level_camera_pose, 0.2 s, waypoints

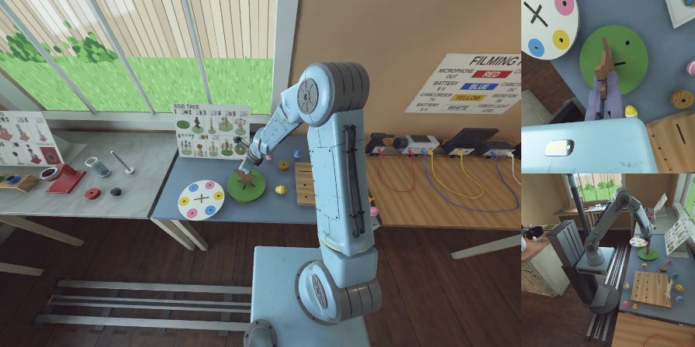R -68 592 502, -46 87 18, 37 0 93, 5. Base. Head 2 53. Camera 775, 0 80 61, 100 0 0
R483648376454587518537500593005 B500500500 E500500

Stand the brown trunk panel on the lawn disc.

R483650376454587518537500593000
